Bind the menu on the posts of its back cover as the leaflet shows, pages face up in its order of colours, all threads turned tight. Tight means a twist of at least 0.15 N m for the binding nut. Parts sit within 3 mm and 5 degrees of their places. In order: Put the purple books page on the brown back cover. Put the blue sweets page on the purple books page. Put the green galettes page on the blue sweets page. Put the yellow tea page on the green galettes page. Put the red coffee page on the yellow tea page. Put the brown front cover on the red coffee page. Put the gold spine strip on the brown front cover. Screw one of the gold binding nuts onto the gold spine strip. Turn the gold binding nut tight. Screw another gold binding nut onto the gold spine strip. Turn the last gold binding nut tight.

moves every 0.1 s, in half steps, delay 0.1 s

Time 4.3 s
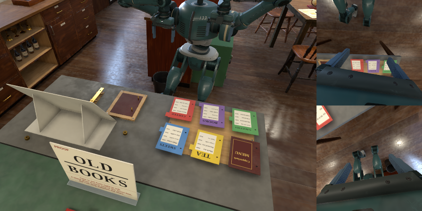C542 R509639552500600499411500546110e451596600 L582624529500600499588499453110e656575540

hold
B503498500
B511494501
B522488502
B532482504
B541477505
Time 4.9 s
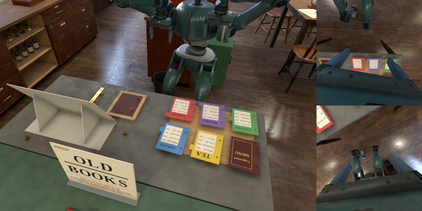C542 R503639548500600499411500546110e447596596 L576624525500600499588499453110e652575538

B548474505
B553471505
B555470506
B556469506
B553471505
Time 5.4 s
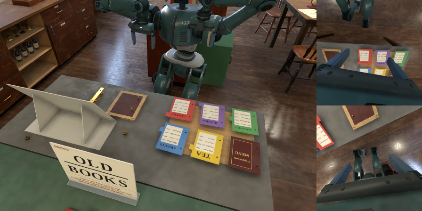C542 R478639529500600499410500544110e422596577 L551624507500600499589499455110e628575522

B549473505
B543476505
B535481504
B525486503
B515492502
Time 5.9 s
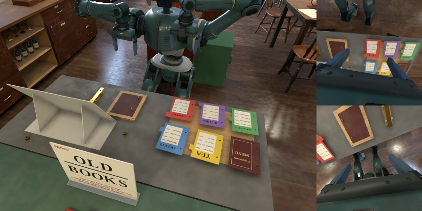C542 R456639512500600499410500543110e398596558 L530624492501600499590499457110e605575507

hold
hold
hold
hold
hold
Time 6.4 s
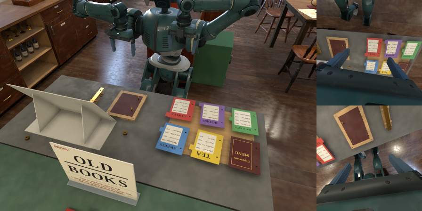C542 R455639511500600499409500542110e395596555 L529624490500600499590499457110e602575505

hold
L499500501501498501500
L496500504503496506500
L493500504505492510500e509502508
L490500507507490515500e513502515
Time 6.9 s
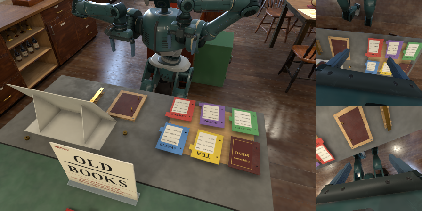C542 R454639510500600499409500542110e395596555 L528624491497600501591503459110e602575505

L483498512512486519500e517504516
L479496513513480524500e520508516
L475492512516476529500e525510521
L471486511519474535500e530512523
L466478509521470539500e532516525
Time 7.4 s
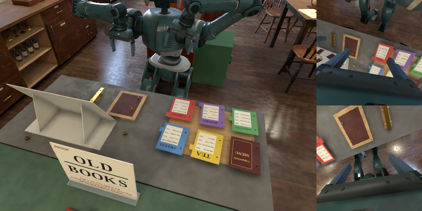C542 R454639510500600499409500542110e395596555 L522623494474596511593528478110e607577510

L465468505524466545500e536522526
L462458500528462549500e538526527
L462448491533458553500e538528527
L467436480537454557500e538534527
L477426470541452558500e537538524
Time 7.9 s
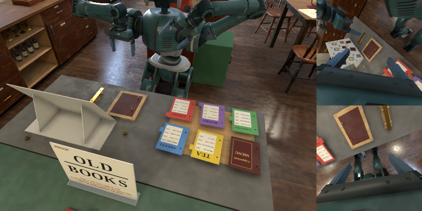C542 R454639510500600499409500542110e395596555 L512611494429569516570567522110e617582517

L486420457544452561500e537542522
L497416442550450564500e534548519
L514420430557450565500e533552517
L530428416563448565500e531554513
L545444405567450563500e529556508
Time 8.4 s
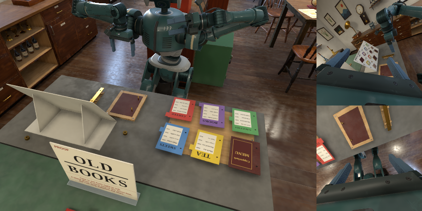C542 R454639510500600499409500542110e395596555 L512589478401512493503565576110e626594523

L555468401572452560500
L561494395577454556500
L561524401579458553500
L558554406583460549500
L546582420587464541500e507550481
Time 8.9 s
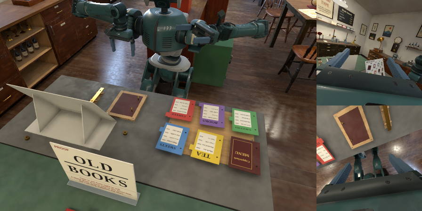C542 R454639510500600499409500542110e395596555 L528587451417482447449486585110e632610523

L534608435591468534500e502544477
L523632456593470527500e498540473
L518646475595470521500e498536473
L514648497592472516500e494532472
L515644514588472509500e494528472
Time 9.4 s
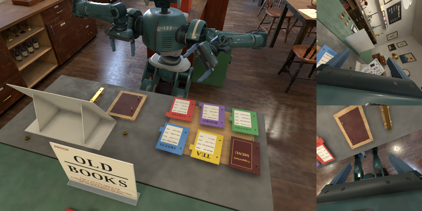C542 R454639510500600499409500542110e395596555 L535620438438521425446418521110e633622517

L518636531585470503500e491520472
L522622543579468498500e491510475
L527610553575468494500e491508475
L530598559569468488500e491508475
L536582561562468484500e492506476
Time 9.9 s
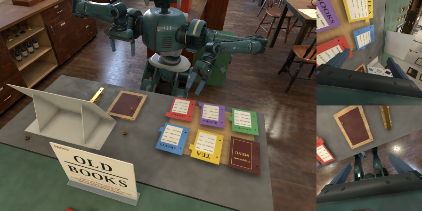C542 R454639510500600499409500542110e395596555 L541654448457573446453432444110e631627511

L537568563555470483500e492506479
L537552560548474482500e491504483
L537542557542476479500e491502483
L535532553536478479500e493502485
L532522547531480479500
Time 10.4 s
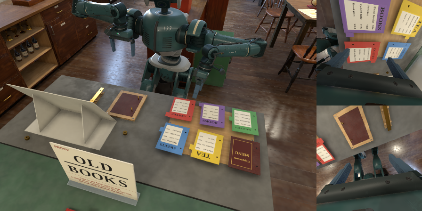C542 R454639510500600499409500542110e395596555 L551671465482596479465474410110e629628506

L528516540525484482500
L524510533519488485500
L519506526515490487500
L515504519512494490500
L509504511508496494500
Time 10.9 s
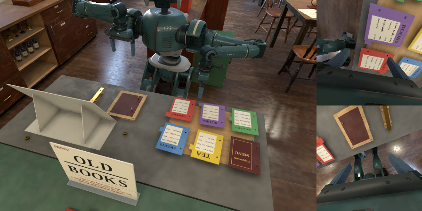C542 R454639510500600499409500542110e395596555 L558674474498600498475497403110e628629503

L504502504
hold
hold
R496502499500502500460 L500504500500500500460
R475508501500516500460 L500534500500500500460
R448516500500534500460 L501564501500500500460
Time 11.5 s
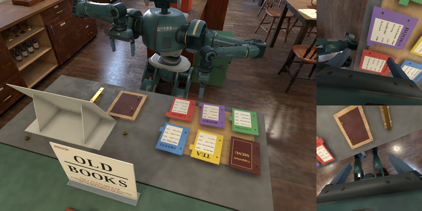C542 R454639510500600499410500543105e394596555 L559675475500600500477500403107e627629503

R425524501500548500460 L500572503499502499460
R412528500500556500460 L501566501497502500460
R408528501501560501460e470524555 L500544500499500501464
R408528501501562501460e476518554 L500518500
R408528498500562500460 L500504500
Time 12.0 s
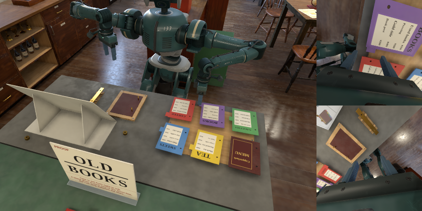C542 R434645510500600500438500578060e386603568 L559691475500600499476499403062e628630504

R407530500500560500460
R407530500501560501460 L500500500
R407528500501560501467
R405530498500558500500
R401532500499556501500
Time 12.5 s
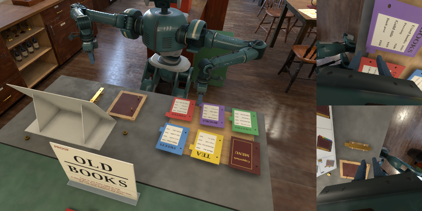C542 R408653510500600500492500600015e381610580 L559692475500600499476499403044e628630504

R404530500500544503500
R412526500501532501500e498508514
R429522499500518500500
R446514499499506501500
R470510499
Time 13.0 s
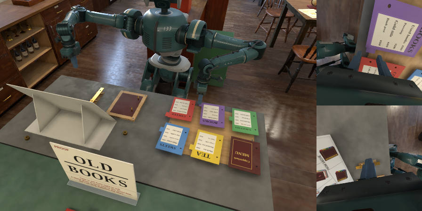C542 R384660510501600500529500596000e380614585 L559692475500600499476499403044e628630504

R487504499
hold
hold
hold
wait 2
R503500500
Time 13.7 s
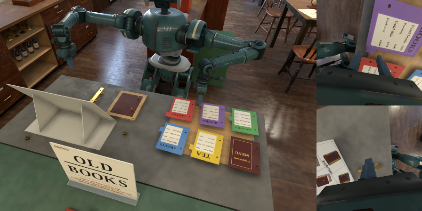C542 R379662510500600500529500596000e380615585 L559692475500600499476499403044e628630504

hold
hold
hold
L499522499
L497540497
L500534497
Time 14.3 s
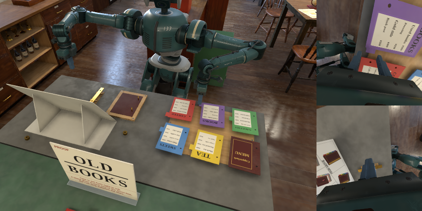C542 R380662510500600500529500596000e380615585 L559693475500600499476499403044e628630503

L503520497499500501500
hold
hold
hold
L500500500500500500460
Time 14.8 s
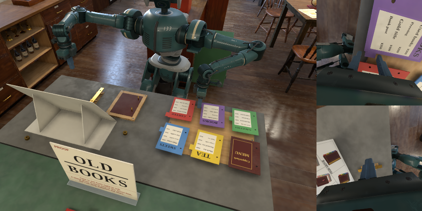C542 R379662510500600500529500596000e380615585 L559699475499600499476499403044e627631503

L500500500500500500460
L500500500500498500460
L500500500500498500466
hold
hold
